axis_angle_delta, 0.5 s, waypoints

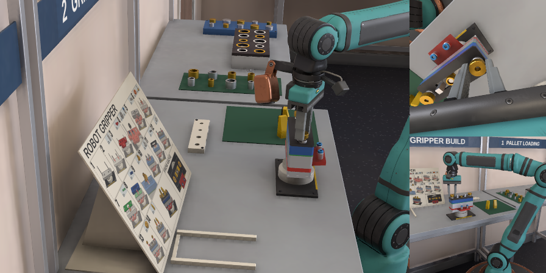R 362 165 157, 0 0 -100, 55 84 0, 26. Camera 729 1506 798, -9 -90 -43, -100 9 3

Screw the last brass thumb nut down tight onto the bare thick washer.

position: 0.0 0.0 0.1; rotation: 0.00 0.00 -1.00 72.6; gripper: 0.0
